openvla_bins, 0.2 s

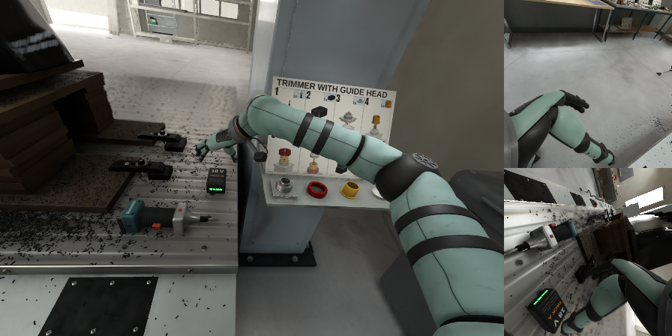R -95 -26 551, -14 48 87, -99 -6 -13, 81, tips 13 -8 104, 18 87 105, 3 89 105. L -545 193 15, -76 24 60, 7 -89 46, 79, tips 13 7 104, 18 -84 105, 3 -85 105. Base. Head -24 20. Camera 484, 12 -80 -59

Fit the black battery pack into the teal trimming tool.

122 135 149 128 128 128 255 128 128 128 128 128 128 128 128 128 140 119 144 160 114 124 220 128 124 128 128 130 128 128 130 128 128 128 128 128 128
